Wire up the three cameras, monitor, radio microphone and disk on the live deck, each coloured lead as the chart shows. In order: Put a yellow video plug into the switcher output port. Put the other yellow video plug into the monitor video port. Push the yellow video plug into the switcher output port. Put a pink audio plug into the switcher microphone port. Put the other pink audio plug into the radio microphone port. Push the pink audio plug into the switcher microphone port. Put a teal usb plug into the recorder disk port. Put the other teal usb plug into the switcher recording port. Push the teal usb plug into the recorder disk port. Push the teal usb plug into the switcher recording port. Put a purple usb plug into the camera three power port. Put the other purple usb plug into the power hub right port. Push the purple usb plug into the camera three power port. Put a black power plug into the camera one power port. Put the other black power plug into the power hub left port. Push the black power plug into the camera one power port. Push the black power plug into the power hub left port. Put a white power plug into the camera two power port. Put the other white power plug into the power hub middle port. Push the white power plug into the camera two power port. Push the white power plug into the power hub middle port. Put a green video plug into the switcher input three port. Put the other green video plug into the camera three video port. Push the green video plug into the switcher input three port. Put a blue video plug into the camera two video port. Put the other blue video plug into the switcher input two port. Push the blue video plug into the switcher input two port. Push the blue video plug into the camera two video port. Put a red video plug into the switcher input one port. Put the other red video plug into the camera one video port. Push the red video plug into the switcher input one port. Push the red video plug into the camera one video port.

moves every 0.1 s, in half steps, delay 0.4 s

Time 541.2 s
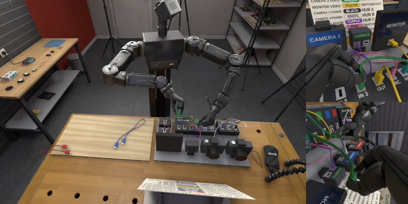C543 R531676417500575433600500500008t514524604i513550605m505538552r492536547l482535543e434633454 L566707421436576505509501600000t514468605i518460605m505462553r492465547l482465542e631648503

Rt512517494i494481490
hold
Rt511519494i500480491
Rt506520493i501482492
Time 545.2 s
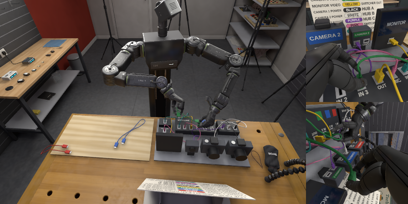C543 R531676416500575433600500500008t514523605i516550605m505538552r492536547l482535543e434633454 L566708421436577505509500600009t513475605i513446605m505463562r492466555l482467549e631649503

R526538482492508498500 L532432500
R534550474490510496500i503482493 L528410498
R542562468488512496500e554554492 L522398492502500500500
R550574462486514494500 L510402470508500504500
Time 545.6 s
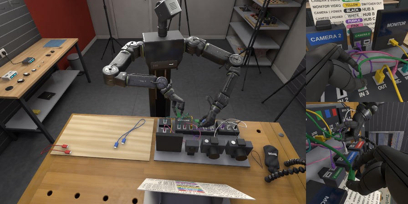C543 R532677416500575433600500500008t514524604i517550606m505538552r492536547l482535543e435634454 L567706421436577505509500600009t513475605i513446605m505463562r492466555l482467549e631648504

R554584460486514494500 L504416442514498506500
R548592460486512496500t499518494i504481492 L501438416520496510500e459488424
R538596464488510496500 L497456398522496512500e441496406
R522592470 L497466392524494514500
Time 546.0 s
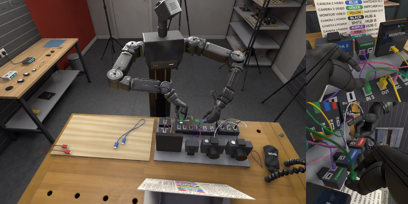C543 R537684412498572430600498495008t518524604i513550606m505538552r492536547l482535543e441640453 L572694420436577505508500600009t513475605i513446605m505463562r492466555l482467549e634643507

R508584480t500518494i498479490 L497472394524494514500
R500566486 L497476408520494512500
R496550490t505519494 L495480426516496510500
R496530494i502481492 L494488454510496506500
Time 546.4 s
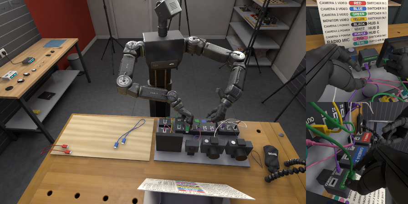C543 R545700404494567426599495488007t516524604i520550606m505538552r492536547l482535543e454655454 L573683407432572512507490599009t513475605i513446605m505463562r492466555l482467549e626641494

hold
hold
R498500502t499520493i503482493 L498498500
hold
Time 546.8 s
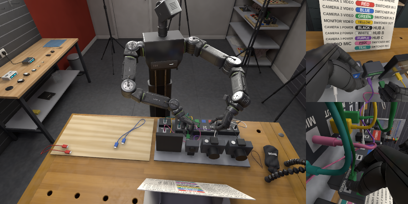C543 R546710402494566425599495487008t515523604i514550605m505538552r492536547l482535543e456660456 L573679394427566518506480598009t513475605i513446605m505463562r492466555l482467549e617641483

hold
hold
Rt499519494i504480492
L498498504
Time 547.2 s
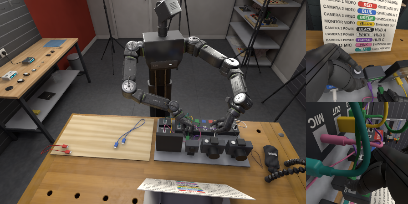C543 R546712401494566425599495487008t518523604i513550605m505538552r492536547l482535543e457661457 L573678391426564519505477597009t513475605i513446605m505463562r492466555l482467549e613641480

R498498502498498504500
R498498500498494510500t498519494
R498500498496488514500
R498500498496484518500
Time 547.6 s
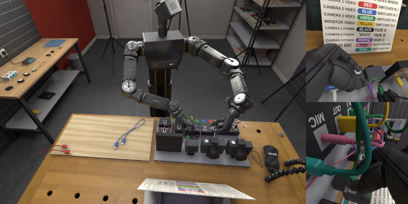C543 R546712401494566425599495487008t517524604i513551606m505538552r492536547l482535543e457661457 L572679390426564519505478597009t513475605i513446605m505463562r492466555l482467549e613641480

R496500498496482522500
R496498498496480522500
R496498498496482520500
R496500498496486516500
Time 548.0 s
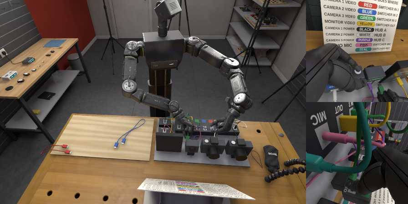C543 R546712401493565424599498490008t515523604i513550606m505538552r492536547l482535543e457660456 L573678390426564519505478597009t513475605i513446605m505463562r492466555l482467549e613641480

R496500500498492512500
hold
R498498502500498502500
hold
